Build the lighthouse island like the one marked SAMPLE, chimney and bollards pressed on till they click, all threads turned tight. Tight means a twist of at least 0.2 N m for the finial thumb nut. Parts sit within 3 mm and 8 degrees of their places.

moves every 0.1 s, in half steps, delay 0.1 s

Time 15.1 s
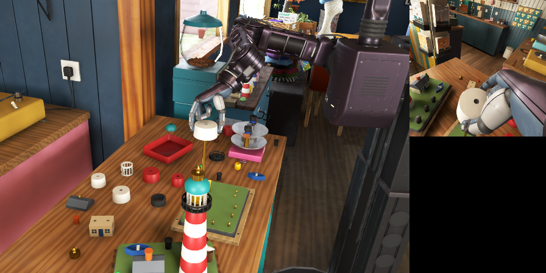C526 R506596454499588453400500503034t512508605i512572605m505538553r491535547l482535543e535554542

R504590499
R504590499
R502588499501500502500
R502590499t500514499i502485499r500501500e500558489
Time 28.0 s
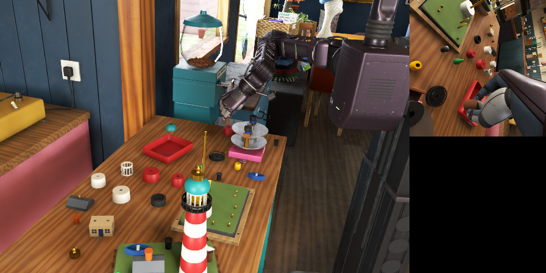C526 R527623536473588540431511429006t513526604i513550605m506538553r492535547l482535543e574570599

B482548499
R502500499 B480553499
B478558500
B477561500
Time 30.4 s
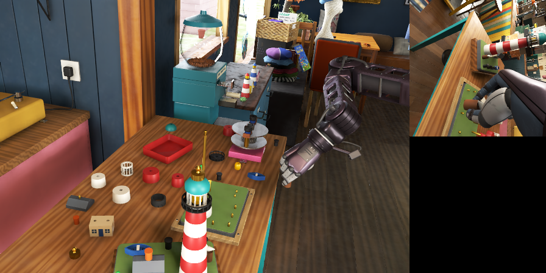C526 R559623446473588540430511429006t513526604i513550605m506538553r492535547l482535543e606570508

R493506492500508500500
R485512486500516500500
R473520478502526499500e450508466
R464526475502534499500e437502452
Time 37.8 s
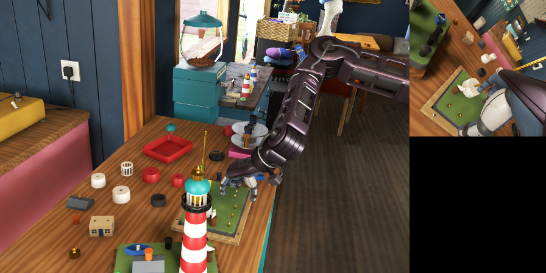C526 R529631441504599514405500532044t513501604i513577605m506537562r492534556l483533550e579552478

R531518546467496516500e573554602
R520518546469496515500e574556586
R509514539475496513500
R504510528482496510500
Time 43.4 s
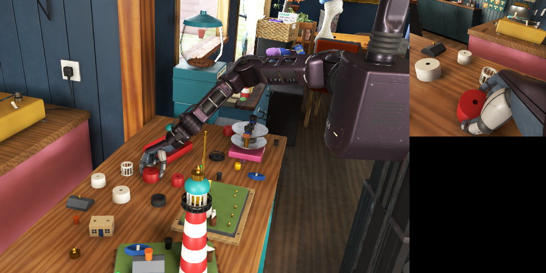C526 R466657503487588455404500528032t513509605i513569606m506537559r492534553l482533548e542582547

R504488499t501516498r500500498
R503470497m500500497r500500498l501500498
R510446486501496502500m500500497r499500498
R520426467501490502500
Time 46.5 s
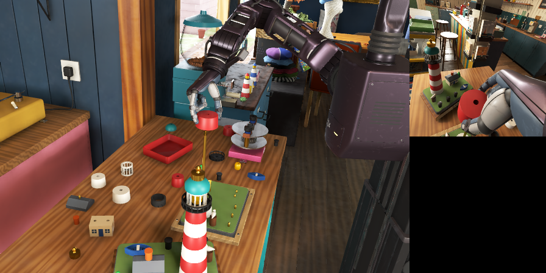C526 R506586455522588459412500452032t512509604i513569606m506538553r491535547l482535542e546534543

hold
hold
R499504498
R497508497497500499500
R497512497
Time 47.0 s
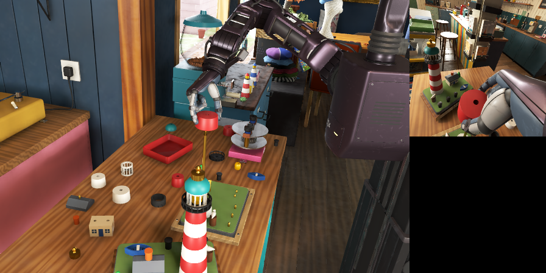C526 R506586454522588459412500452032t512509604i513569606m506538553r491535547l482535542e545534543

R499514498e499498498
R502514499e499498496
R503516497
R503528497
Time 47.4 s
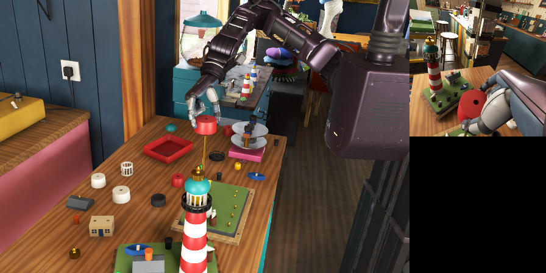C526 R505590454523588458412499452032t512509604i513569606m506538553r491535547l482535542e544535543

R501544497
R499566498
R502582499
R502592499
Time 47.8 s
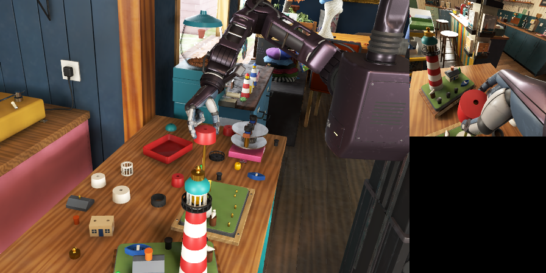C526 R505598454523588458412499452032t512509604i513569606m506538553r491535547l482535542e542539542

R501592497
R501592497
R501590497
R500590500e488574496
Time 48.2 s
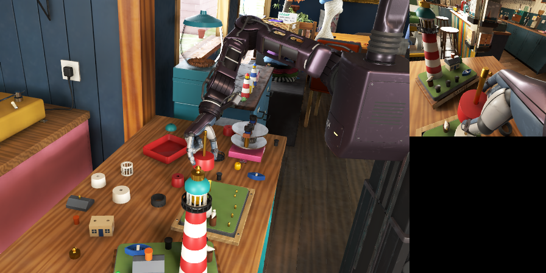C526 R505616454523588458412500452032t512509604i513569605m506538553r491535547l482535542e537553542

R502590499
R501588497
R499580498
R502560499t502516498r500501500
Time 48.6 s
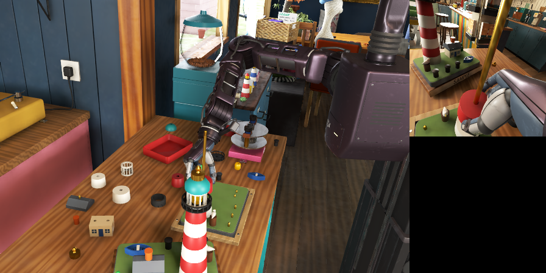C526 R505635454523588458412500452032t512509604i513569605m506538553r491535547l482535542e536568542

R502536499t502512499i501489499
R501516497t500504500i500496500r500501500
Rt499499500i500501500r500499500
Rt499497500i500503500r500499500
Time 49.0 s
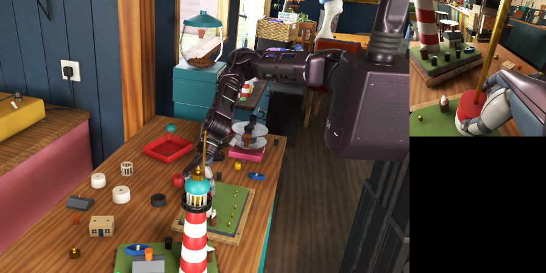C526 R505644454523588458412500452032t513509604i513569605m506538553r491536547l482535542e536576541

R500496500t499495500i500505500
R496484508t500494500i500507500m500499504r500500503l501498502
R490468514t500496500i500504500m500500505r500499503l500498505
R482466521502506499500m500500505r500499506l500499503
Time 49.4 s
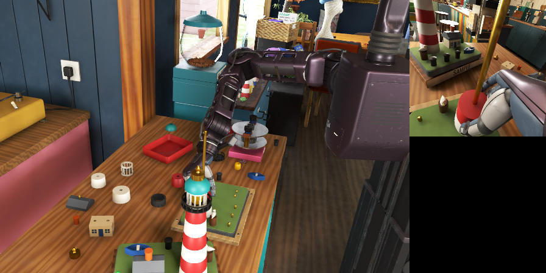C526 R505642455523588458412499452040t512503605i513575606m506538554r492535547l482535543e536574541

R471472525502514499500t501501500m500499506r500499506l500499506
R457488528502526499500t500507500i500495500m500499504l501500503
R443502530500534500500t500501500i500500499m500499503r500500503l501500503
R433516532500538500500t500499500i500501500e505530502
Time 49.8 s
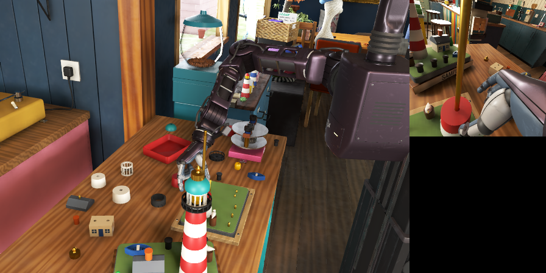C526 R499637460519588457408500460040t513504605i513575606m506536561r492534554l482533549e537570543

R426520532500538500500l500500501e497526492
R420520532501538502500
R416520533501538502500t500499500
R411518537501538502500
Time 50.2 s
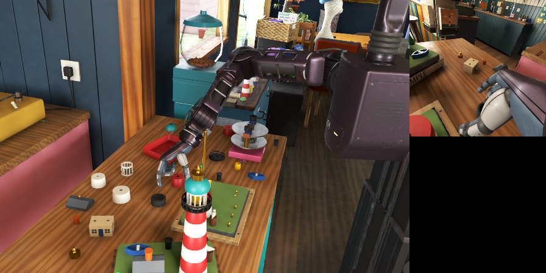C526 R484641467507588453401500485041t513503605i513576605m506536562r492534556l482533550e537575542

R406514539501538502500
R406512539501538502500e479512465
R413510535501538502500
R431506526503532501500
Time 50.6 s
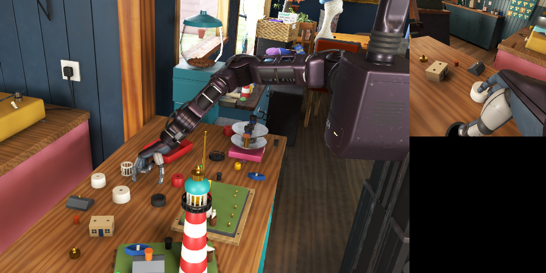C526 R464644475495588453401500511042t513502605i513576606m506536562r492534556l482533550e534579537

R453504516503522501500
R475502507501512502500
hold
hold
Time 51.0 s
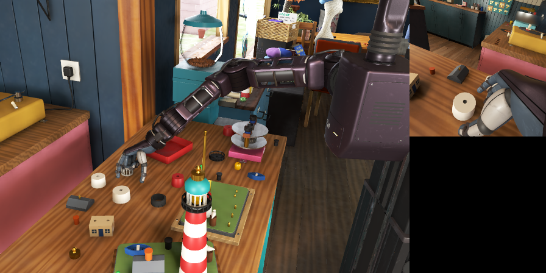C526 R453646479487588455404500528041t513502605i513576606m506536562r492534556l482533550e531581531

hold
hold
R489512493
R480524490
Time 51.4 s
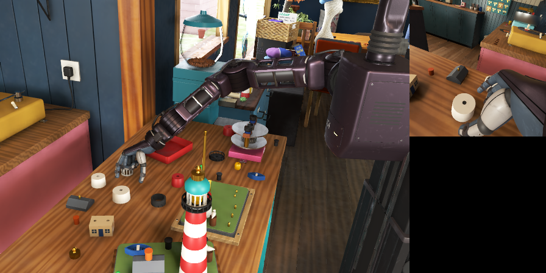C526 R453646479486588455404499528042t513502605i513576606m506536562r492534556l482533550e531582531

R476536485
R481538483
R489536481
R494532483t500505500i500495500
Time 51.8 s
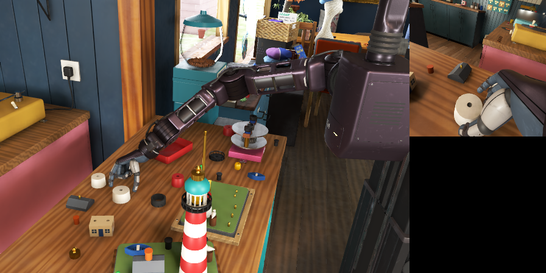C526 R448653476487588455404500528042t513502605i513576606m506536562r492534556l482533550e529586523

R498518488500502500500t500511500i500489500
Rt500511500i500489500
Rt500503500i500497500r500500499
Rt501508499i501493499m500500498r500500498l500500498
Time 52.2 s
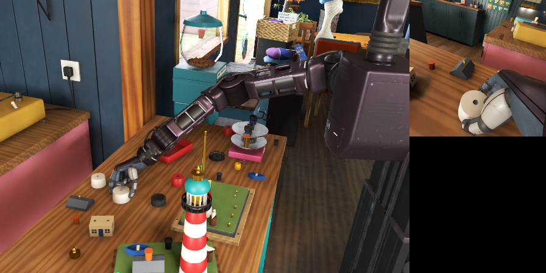C526 R448656474486588455404500529030t512510605i512568606m506536562r492534556l482533550e528589519

Rt501514498i501487498m500500497r500500497
R501498497500498500500l501500498
Rt500516498i501484498m500500497r500500498l501501498
R503488497t501516498m500500497r500500498
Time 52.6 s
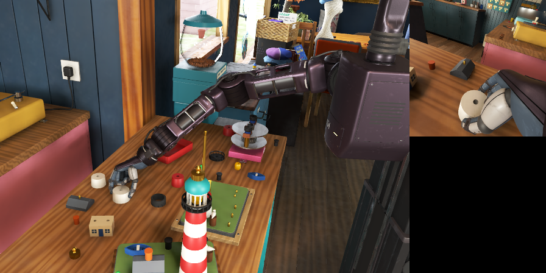C526 R448656474487588455404500528028t513511604i512567605m506536559r492534553l482533548e528589519

R504470499r500500498l500500498e498478513
R514446493501498502500m500500497r500500498l500500498e497462527
R530428483500492500500
R547416475500486500500m500500497r500500498l500500498
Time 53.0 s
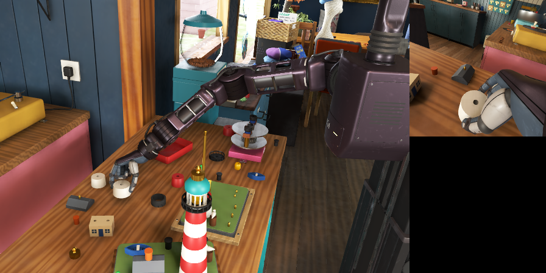C526 R450648473487588454403499526028t512511605i512567605m506536555r492534550l482534545e528582524

R558410471500480500500
R564412469500478500500
R566414471500476500500m500501499r500501498l500501499
R567414473502474499500e518436538
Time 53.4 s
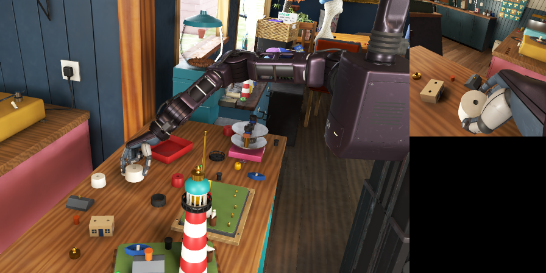C526 R460632468492588453401499514028t512511605i512567605m506536553r492534549l482534544e530574532

R567414475502472499500
R567412475500472500500
R566410477500470500500
R565410480500470500500m500501500r499501499l500501499e522436522
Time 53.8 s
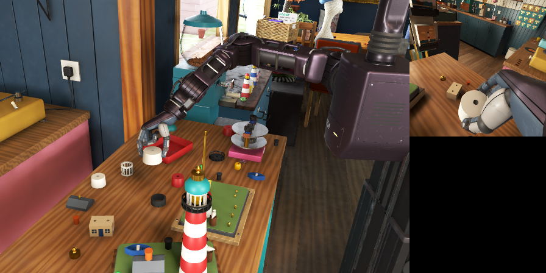C526 R474615464500588453400498496028t512511605i512567605m506537553r492535547l482535543e534563539

R565410480500470500500e524438519
R567412479499468498500e526444519
R569416480499468498500e527452518
R575420478499466498500
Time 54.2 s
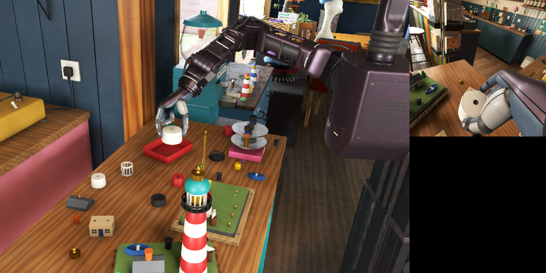C526 R487598461510588454403498476029t512511605i512567605m506538553r491536547l481536542e539551543

R580430474500466500500
R575450472501470497500
R565476473501478497500
R545494478501486497500
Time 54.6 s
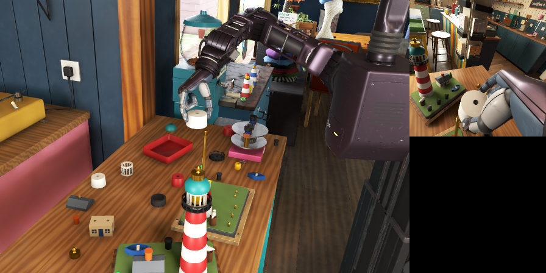C526 R502586457520589458410499456029t512511605i512567605m506538553r491536547l481536542e543545546

R521500488
hold
hold
R501504496
R500510494
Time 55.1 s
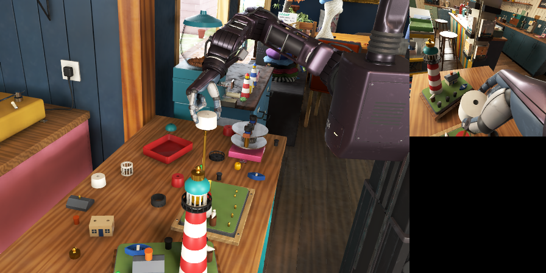C526 R506586455522589459412500453029t512511605i512567605m506538553r491536547l481536542e543544546

R501514496
R501514497
R501514497
R501516497
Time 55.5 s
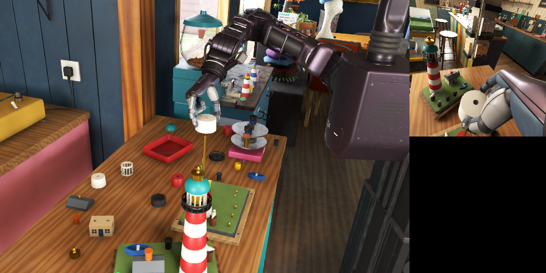C526 R506588454522589459412500453029t512511605i512567605m506538553r491536547l481536542e542545546

R501530497e498506501
R501550497
R501572497
R501588497
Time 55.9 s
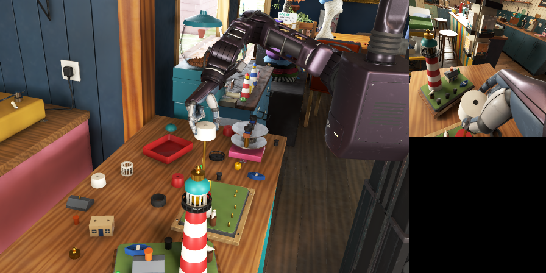C526 R506596454522589459412500453029t512511605i512567605m506538553r491536547l481536542e541549545

R501598497
R502598499
R502598499
R501596497
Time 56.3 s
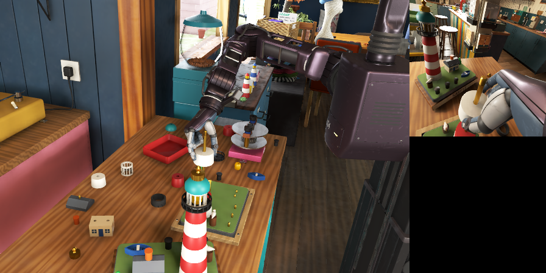C526 R505616454522589459412500452029t512511605i512567605m506538553r491536547l481536542e538562545

R501590497e492556490
R501580497e498552494
R502556499e501540496
R502532499t500512498i501488498
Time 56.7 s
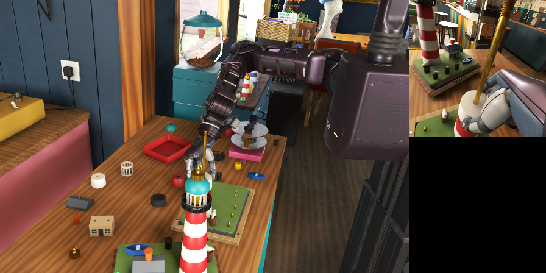C526 R505632454522588459412500452029t512511605i512567605m506538553r491536547l481536542e537571543

R501514497t500504500i500496500
Rt500499500i500501500
Rt500497500i500503500
R500496500t500495500i500505500
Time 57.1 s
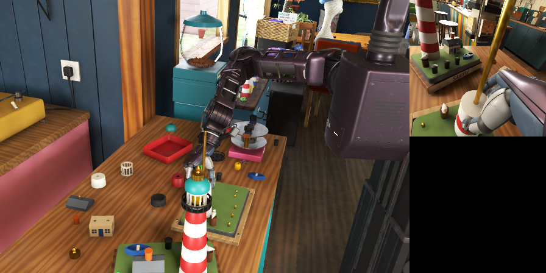C526 R505636454522588459412500452031t512510605i512568605m506538553r491536547l481536542e537574543

R496482508t500493500i500507500m500499504r500500503l500499503
R494464519t500496500i500504500m500498506r500499503l500499502
R497450541m500499506r500499506l500499504
R503442564500502500500m500500505r500500504l501498503
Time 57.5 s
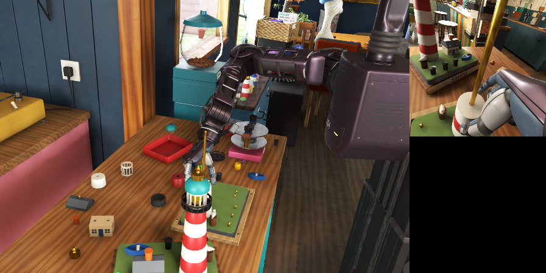C526 R504633456522589459412500453039t512504605i512575605m506537556r491535549l481535544e538571544

R514442584500506500500m500500504r500500502l501499504
R522446594499508498500r500500502l501499502e575446563
R528448600501510497500l501499502
R529450602501512497500r500500502l500500501
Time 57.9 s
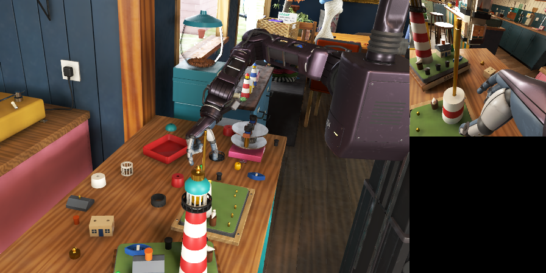C526 R507621475520588458410500457039t512504605i512574605m506536562r491534553l482533548e554558559

R534456603502516499500l500500501
R538458603502518499500
R541460604501518497500r500499501
R542462604501520497500
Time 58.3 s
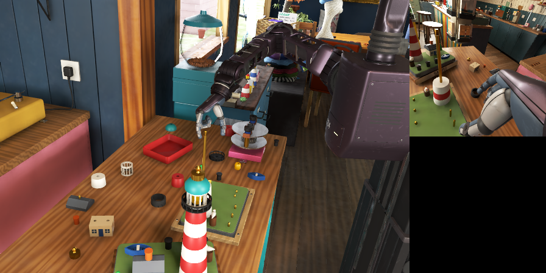C526 R513612496516589456406500467039t512504605i512574605m506536562r491534555l482533550e578560570

R542468604501520497500
R542472604501522497500
R544476608502524499500
R544480610502526499500e604558489
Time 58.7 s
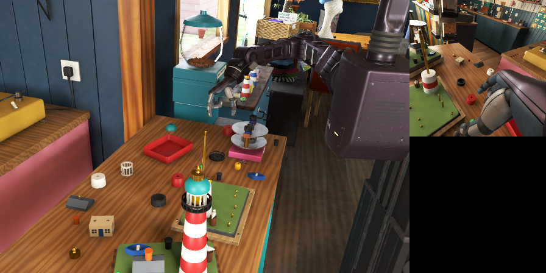C526 R520606514511588454402501479039t512504605i512574605m506536562r491534556l482533550e596567573

R544488610501526497500e592558483
R542494610499526498500
R541504611501526497500
R541512611502526499500e564530476
